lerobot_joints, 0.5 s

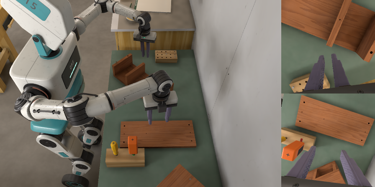R joints 120 18 -119 61 -56 89 107, 569 -160 286, 0 0 -100, 95 31 0, 64. L joints 92 74 -89 104 -89 89 -67, 437 397 149, 4 -2 -100, -99 11 -5, 19. Torso joints 369. Base. Camera 584 -727 1180, -10 61 -78, 99 15 -1
{"right_j1.pos": 120.2, "right_j2.pos": 18.1, "right_j3.pos": -118.5, "right_j4.pos": 60.9, "right_j5.pos": -56.4, "right_j6.pos": 89.4, "right_j7.pos": 107.2, "right_grip.pos": 50, "left_j1.pos": 91.8, "left_j2.pos": 73.8, "left_j3.pos": -89.4, "left_j4.pos": 103.7, "left_j5.pos": -89.4, "left_j6.pos": 89.4, "left_j7.pos": -66.6, "left_grip.pos": 14, "t1.pos": 368.6, "forward.pos": 0.0, "left.pos": 0.0, "turn_left.pos": 0.0}

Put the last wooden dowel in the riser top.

{"right_j1.pos": 120.2, "right_j2.pos": 18.1, "right_j3.pos": -118.5, "right_j4.pos": 60.9, "right_j5.pos": -56.4, "right_j6.pos": 89.4, "right_j7.pos": 107.2, "right_grip.pos": 50, "left_j1.pos": 87.5, "left_j2.pos": 68.9, "left_j3.pos": -88.7, "left_j4.pos": 86.1, "left_j5.pos": -92.6, "left_j6.pos": 81.9, "left_j7.pos": -42.7, "left_grip.pos": 14, "t1.pos": 368.6, "forward.pos": 0.0, "left.pos": 0.0, "turn_left.pos": 0.0}
